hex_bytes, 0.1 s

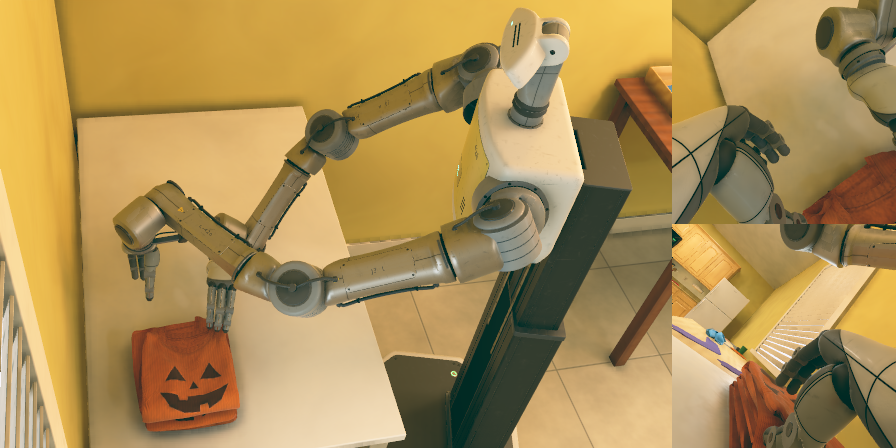R -73 1514 1094, -4 66 -75, 6 -74 -67, 46, tips 13 19 135, 25 82 136, 6 81 135, -11 82 131. L -232 1417 1116, 8 94 -33, 24 -34 -91, 67, tips 12 -9 134, 25 -92 136, 6 -92 135, -11 -92 132. Base. Camera 2365, 9 72 68, 99 -12 0

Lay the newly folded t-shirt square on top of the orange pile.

7FE81581D8008008008048008008008008008008008008008008008008008008008008008005BA800800800800800800800800800800800800800800800
